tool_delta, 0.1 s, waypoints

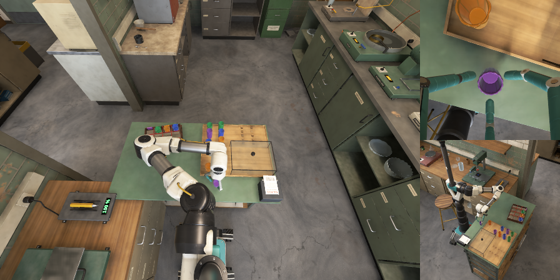R 43 1021 325, 0 100 0, 97 0 -24, 55, tips 0 -34 199, 29 17 199, -30 17 199. Base. Head -88 58. Camera 1079, 0 85 52, 100 0 0

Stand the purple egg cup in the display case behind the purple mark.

R500500512500500500491t500505500i496498500m504498500 B500500500 E503500
